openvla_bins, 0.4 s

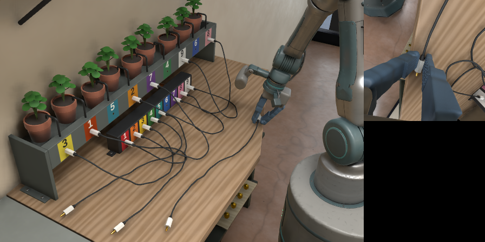R 259 -7 1509, -28 74 62, -92 -38 3, 12. Base. Camera 886, 1 -81 -58

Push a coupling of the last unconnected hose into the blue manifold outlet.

124 100 107 128 110 117 0 128 128 128
